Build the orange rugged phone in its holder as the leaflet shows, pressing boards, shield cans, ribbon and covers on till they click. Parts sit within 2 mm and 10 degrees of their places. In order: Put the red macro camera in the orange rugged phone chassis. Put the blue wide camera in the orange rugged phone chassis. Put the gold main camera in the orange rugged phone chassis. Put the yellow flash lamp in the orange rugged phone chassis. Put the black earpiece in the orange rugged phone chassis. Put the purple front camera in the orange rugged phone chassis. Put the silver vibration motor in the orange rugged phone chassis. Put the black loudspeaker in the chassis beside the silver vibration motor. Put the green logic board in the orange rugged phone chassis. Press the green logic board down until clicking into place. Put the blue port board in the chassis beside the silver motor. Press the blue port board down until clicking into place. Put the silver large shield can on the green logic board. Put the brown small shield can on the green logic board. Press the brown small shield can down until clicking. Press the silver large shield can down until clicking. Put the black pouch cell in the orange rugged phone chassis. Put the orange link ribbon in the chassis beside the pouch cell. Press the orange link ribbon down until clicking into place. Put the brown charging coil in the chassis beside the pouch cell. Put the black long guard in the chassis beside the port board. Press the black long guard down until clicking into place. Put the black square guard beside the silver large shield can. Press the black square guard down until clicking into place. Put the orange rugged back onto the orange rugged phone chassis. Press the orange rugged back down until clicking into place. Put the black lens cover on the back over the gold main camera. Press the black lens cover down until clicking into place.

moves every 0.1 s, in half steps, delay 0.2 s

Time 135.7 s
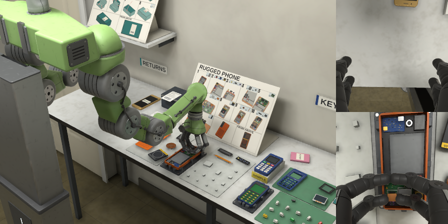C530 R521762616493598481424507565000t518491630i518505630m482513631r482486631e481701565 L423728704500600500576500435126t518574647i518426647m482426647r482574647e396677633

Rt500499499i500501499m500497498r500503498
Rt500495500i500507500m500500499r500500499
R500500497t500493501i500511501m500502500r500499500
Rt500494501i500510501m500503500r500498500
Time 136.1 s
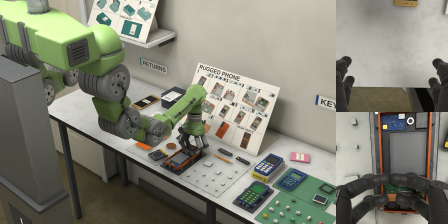C530 R521763616494598480424508565000t518491630i518505630m482513631r482486631e480702565 L423728704500600500576500435126t518574647i518426647m482426647r482574647e396677633

hold
Rt500499500i500502500r500499500
Rt500501500
R500498497t500501500m500502501
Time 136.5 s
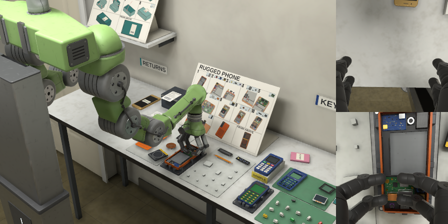C530 R521764616494598480424508565016t518484631i518516631m482515630r482485631e480702565 L423728704500600500576500435126t518574647i518426647m482426647r482574647e396677633

R500494497
R499486499t500497500i500502500m500504501r500497500
R499480499t500494500i500505500m500506500r500494500
R500476497t500495500m500504500r500495500
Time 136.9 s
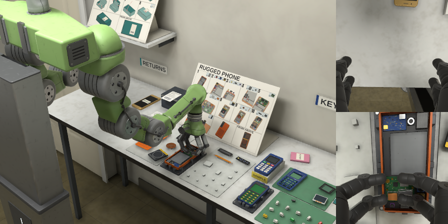C530 R521763616494598481424508565015t518485631i518516631m482516631r482485631e480702565 L423728704500600500576500435126t518574647i518426647m482426647r482574647e396677633

R500474497
R500476497
R499486499
R499494499
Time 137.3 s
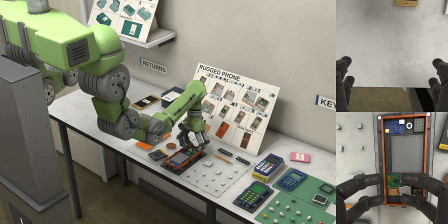C530 R521758616494598481424508565025t518479631i518520631m482521631r482480631e480701565 L423728704500600500576500435126t518574647i518426647m482426647r482574647e396677633

hold
hold
hold
R500490497
R500482497t500498500i500502500m500502500r500498500
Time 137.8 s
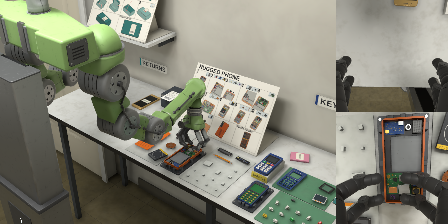C530 R521757616494598480424508565025t518479631i518521631m482521631r482479631e480700565 L423728704500600500576500435126t518574647i518426647m482426647r482574647e396677633

R501480496t500493500i500507500m500507500r500493500
R503486494497498500500t500488502i500513502m500513502r500487502
R504492493t500487507i500516509m500516509r500484509
R507496496497498500500t500484514i500518515m500518515r500482515
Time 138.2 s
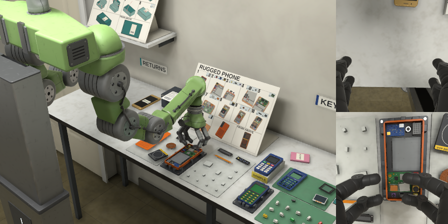C530 R521754616494598480424508565034t518475631i518525631m482524631r482475631e480699565 L423728704500600500576500435126t518574647i518426647m482426647r482574647e396677633

R510498493496500499500t500488513i500513512m500513512r500487512
R511498491494500497500
R512498490494498497500
R511498488496498499500r500500501
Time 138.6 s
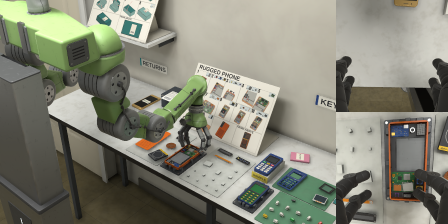C530 R523754615495597477424511564072t518457645i518545646m482545646r482455645e481698566 L423728704500600500576500435126t518574647i518426647m482426647r482574647e396677633

R511500488496498499500t500498499
R512500490494498497500
R512500490494498497500t500499500
R511498491494498497500
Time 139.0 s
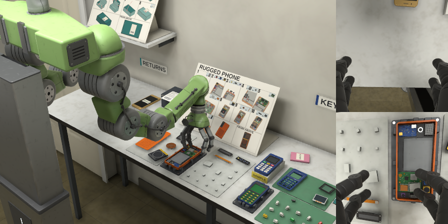C530 R526754613496596474423514562075t518455646i518545646m482545646r482454647e482697567 L423728704500600500576500435126t518574647i518426647m482426647r482574647e396677633

R511498491494498497500
R511498491
R510500490496500499500
R508502491496498499500
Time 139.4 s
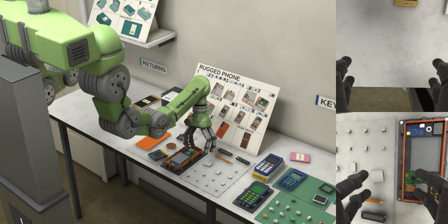C530 R528754611498595470422518560075t518454647i518545646m482545646r482455647e484696568 L423728704500600500576500435126t518574647i518426647m482426647r482574647e396677633

R507506493
R504512496499500499500
R501514496
R500512497
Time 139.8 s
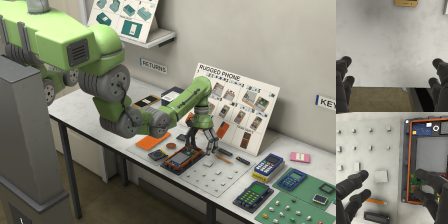C530 R530755610499595467422519559075t518455647i518545646m482545646r482455647e484695568 L423728704500600500576500435126t518574647i518426647m482426647r482574647e396677633

R499512499
R499512499
R498518496
R500526494m500502501
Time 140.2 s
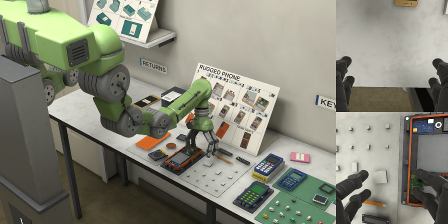C530 R530757610499595467422520560075t518455647i518545646m482544646r482455647e485696569 L423728704500600500576500435126t518574647i518426647m482426647r482574647e396677633

R500532494m500504502
R501536493m500506503
R504536493m500508503
R505532491m500510504
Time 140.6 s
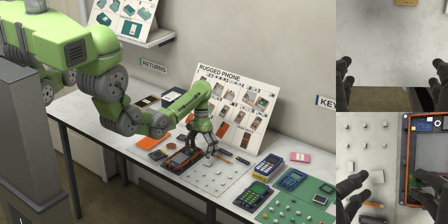C530 R529759611499595470422518560075t518454647i518545646m482540644r482455647e485697569 L423728704500600500576500435126t518574647i518426647m482426647r482574647e396677633

R507516490m500513505
R505500491m500514505
R503486491m500514504
R497476494m500513503
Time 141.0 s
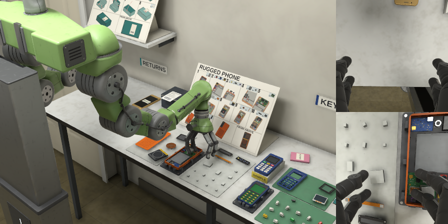C530 R530758611498596471421517559075t518454647i518545646m482541645r482455647e485697568 L423728704500600500576500435126t518574647i518426647m482426647r482574647e396677633

R486476503
R478482509m500499499
R472498509499500499500m500493498
R476508511m500492498
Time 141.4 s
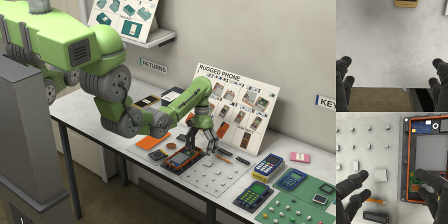C530 R529755611499595468422519560075t518454647i518545646m482555649r482455647e484696568 L424728704500600500576500435126t518574647i518426647m482426647r482574647e396677633

R488514507
R497514503
R500514497
R500512497
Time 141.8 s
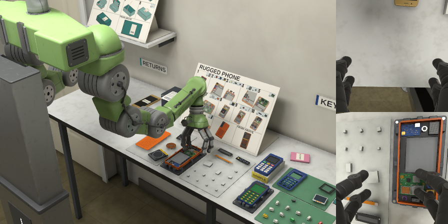C530 R525756613499594467422520559075t518455647i518545646m482546647r482455647e483696570 L423728704500600500576500435126t518574647i518426647m482426647r482574647e396677633

R500518494
R500526494
R503534494
R504540493m500504502
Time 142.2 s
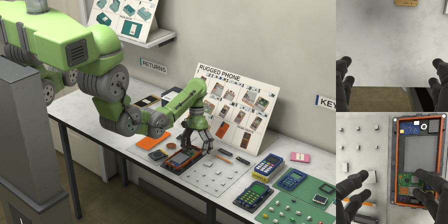C530 R525758614499595469422519559075t518455647i518545646m482543645r482455647e483697570 L423728704500600500576500435126t518574647i518426647m482426647r482574647e396677633

Rm500506504
Rm500508505
R510518490m500511506
R510500490m500512506
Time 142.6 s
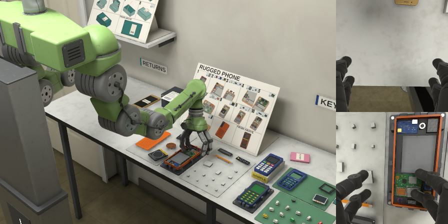C530 R524759614498596472421516559075t518454647i518545646m482539643r482455647e483697569 L422727703500600500576500435126t518574647i518426647m482426647r482574647e396677633

R505478491m500512505
R501462493m500511503
R497464497m500505501
R494478495m500496498
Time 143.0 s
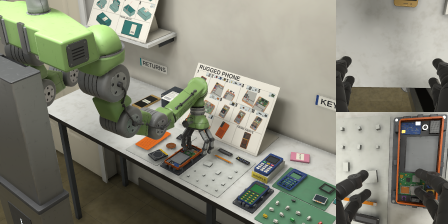C530 R526756614498595469421518559075t518454647i518545646m482550649r482455647e483697569 L424728704500600500576500435126t518574647i518426647m482426647r482574647e396677633

Rm500493498
R498498496
Rm500498499
hold
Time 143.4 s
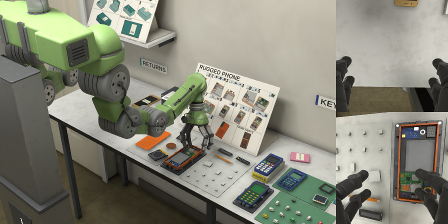C530 R525752613499595468422520559075t518455647i518545646m482547647r482455647e483695569 L423728704500600500576500435126t518574647i518426647m482426647r482574647e396677633

hold
hold
hold
hold
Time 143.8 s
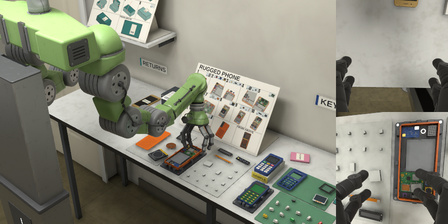C530 R526752613499594467422520559075t518454647i518545646m482546647r482455647e483695570 L424728704500600500576500435126t518574647i518426647m482426647r482574647e396677633

R498498496
R498498496
hold
hold
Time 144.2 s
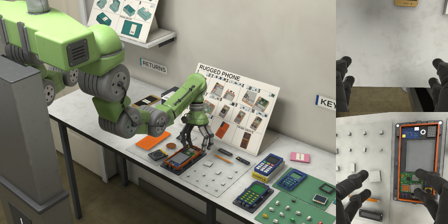C530 R525752613499594467422520559075t518454647i518545646m482546647r482455647e483695569 L423728704500600500576500435126t518574647i518426647m482426647r482574647e396677633

hold
R493498499500488500500t500505496i500494495m500495495r500506495
R486498500501472501500t500509490i500489487m500489487r500511487
R476498502503452503500t500509490i500494493m500494493r500505493
R469498501502438504500t500504493i500496493m500496493r500503493
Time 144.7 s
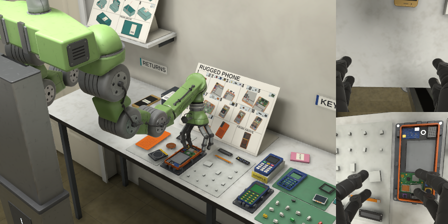C530 R525752613500594467420520557072t518456646i518544645m482544646r482456646e482695569 L423728704500600500576500435126t518574647i518426647m482426647r482574647e396677633

R463500504502426504500t500502496m500498496r500502496
R461500504500420506500
R459500506500416506500t500501499
R461498504500416506500t500500504i500496499m500497499r500503499
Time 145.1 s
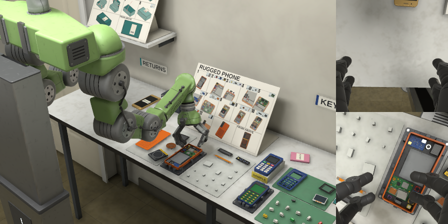C530 R520752614511595471404517520054t518465635i518535635m482535635r482465635e475698565 L423728704500600500576500435126t518574647i518426647m482426647r482574647e396677633

R461500504499418507500t500499502i500500499m500501500r500499500
R462500503497418506500t500501500i500499500m500499500r500501500
R463500504497416506500t500501497i500502500m500501500r500499500
R462500506496416504500r500499500
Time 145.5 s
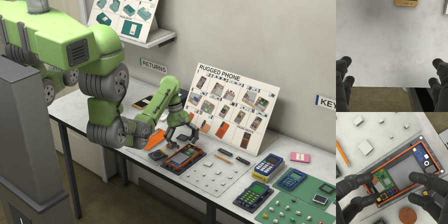C530 R511752616522596481409513461052t518465637i518532634m482533633r482467633e467701558 L423728704500600500576500435126t518574647i518426647m482426647r482574647e396677633

R461498504496416504500
R462498503494418503500
R463500504494418503500
R463502504494416503500
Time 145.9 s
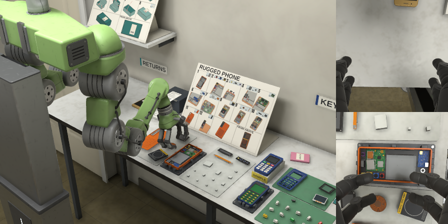C530 R504752618527596493447508416053t518466634i518534634m482534633r482466633e462702550 L423728704500600500576500435126t518574647i518426647m482426647r482574647e396677633

R463516504496416502500
R463532504494418500500
R463538504496422499500
R469534504496430499500
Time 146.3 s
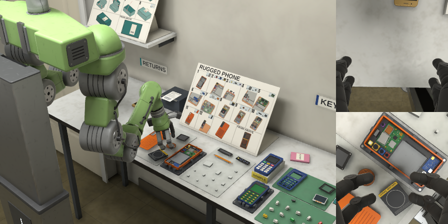C530 R496753619526596505504504400053t518466634i518534634m482534633r482466633e459703543 L423728704500600500576500435126t518574647i518426647m482426647r482574647e396677633

R476526502499444499500
R483518501499462499500
R493510499500480500500
hold
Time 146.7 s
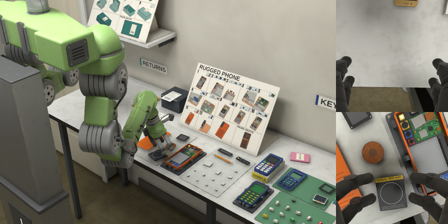C530 R489760621522597514551500414053t518466634i518534634m482534633r482466633e457705538 L423728704500600500576500435126t518574647i518426647m482426647r482574647e396677633

R500500497
hold
hold
hold
hold
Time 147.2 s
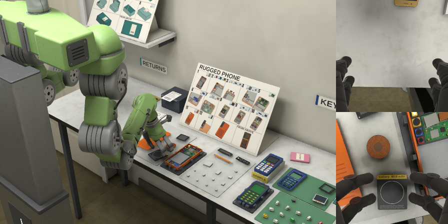C530 R488762621521597515559500419053t518466634i518534634m482534633r482466633e457706537 L423728704500600500576500435126t518574647i518426647m482426647r482574647e396677633

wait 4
R501498499
hold
R501500499
hold
hold
R499508499
R499518499501500499500
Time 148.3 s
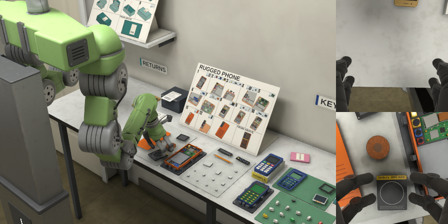C530 R489762621521597515559500419053t518466634i518534634m482534633r482466633e457706537 L423728704500600500576500435126t518574647i518426647m482426647r482574647e396677633

R500520500
R501512499t500502497i500497497m500497497r500503497
R501504499t500505496i500495497m500495497r500505497
Ri500495498r500505498
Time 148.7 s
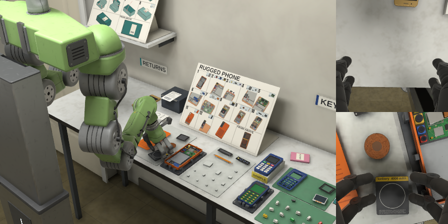C530 R489765622521596516559500419053t518466634i518534634m482534633r482466633e457706537 L423728704500600500576500435126t518574647i518426647m482426647r482574647e396677633

Rt500503499i500496499m500501500r500499500
hold
hold
Rt500503500i500498500m500498500r500502500
Rt500505499i500495498m500494498r500506498
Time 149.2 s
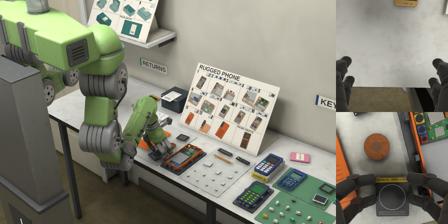C530 R489766621521596516559500419042t518471630i518528631m482532631r482468631e457707537 L423728704500600500576500435126t518574647i518426647m482426647r482574647e396677633

Rt500506499i500495498
Ri500496498m500494498r500506498
Rt500503499i500497499m500493498r500507498
R499498499t500502499i500497499m500492498r500508498
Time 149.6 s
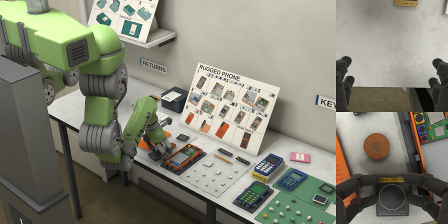C530 R489766621521596516559500419032t518476630i518524629m482532631r482468631e457707537 L423728704500600500576500435126t518574647i518426647m482426647r482574647e396677633

R499490499t500502499i500497499m500491497r500509497
R503480497t500494502i500506503m500496500r500505500
R514470494500496503500i500507503m500495499r500505499
R529466489499492504500i500506502m500494499r500506499
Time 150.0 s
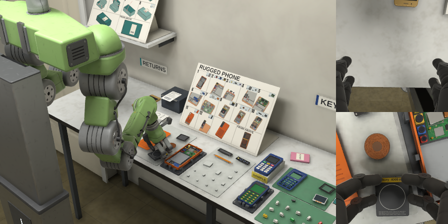C530 R489764621521596516559500419026t518479629i518521628m482532631r482468631e457706537 L423728704500600500576500435126t518574647i518426647m482426647r482574647e396677633

R549474483497486506500m500493498r500507498
R567488478496480507500m500492498
R577496476495476509500r500508498
R577500476495478509500m500491498r500509498
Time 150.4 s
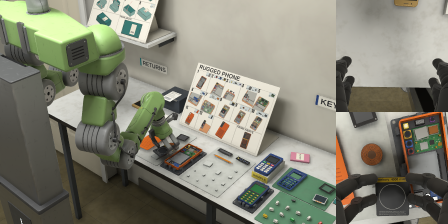C530 R496759619517597516565501424039t518472631i518527631m482532632r482468632e458705537 L423728704500600500576500435126t518574647i518426647m482426647r482574647e396677633

R560506480496482504500m500490497r500510497
R541510486497488503500
R519508491m500489496r500511496
R507502496m500488496r500512496
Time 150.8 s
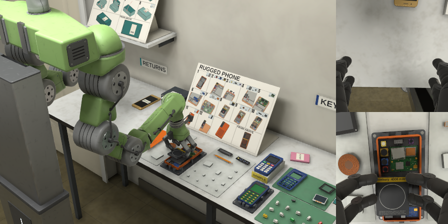C530 R510760615509598515575503434040t518472631i518528631m482532632r482468632e462703540 L424728704500600500576500435126t518574647i518426647m482426647r482574647e396677633

hold
Rm500487495r500513495
Rm500486495r500514495
Rr500514494
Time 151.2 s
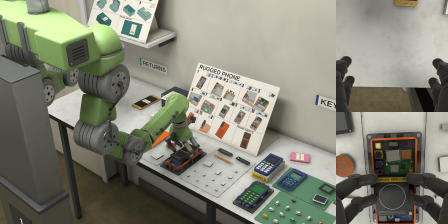C530 R511761615509599514576503435040t518472631i518528631m482532632r482468632e463703541 L423728704500600500576500435126t518574647i518426647m482426647r482574647e396677633

Rm500485494r500515494
Rm500484494r500516494
Rm500483493r500516493
Rr500517493
Rm500482492r500518492
Rm500481492
Rr500519492
R499502499m500480491r500519491
R497506497499498501500r500520491
R494508497m500479490r500521490
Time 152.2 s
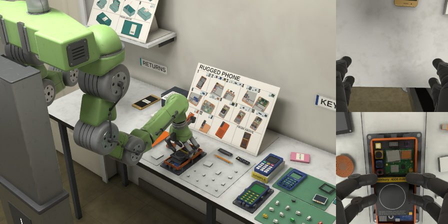C530 R511761615509599514576503435040t518472631i518528631m482532632r482469632e463703541 L423728704500600500576500435126t518574647i518426647m482426647r482574647e396677633

R497506497m500478490
R497504497m500478489r500522489
R500504497m500477489
R501502499r500523489
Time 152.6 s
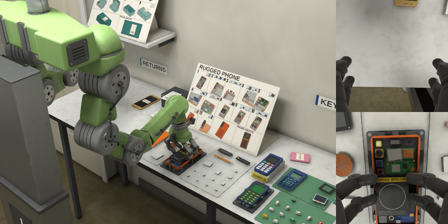C530 R511763615508599514576503435040t518472631i518528631m482532632r482469632e463704541 L423728704500600500576500435126t518574647i518426647m482426647r482574647e396677633

R504500498t500495500i500505501m500480490r500519490
R503498500t500494502i500506502m500481492r500518492
Rm500482493r500518493
hold
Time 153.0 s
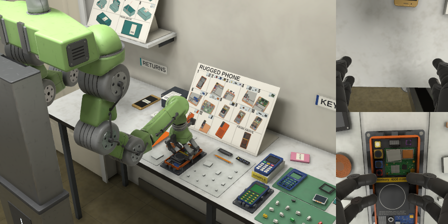C530 R511763615508599514576503435044t518470631i518530631m482531632r482468631e464704541 L423728704500600500576500435126t518574647i518426647m482426647r482574647e396677633

Rt500498502i500503503m500483497r500516497
Rt500498503m500484498r500516498
R501496499m500485498r500515498
R501494499m500486498r500515498
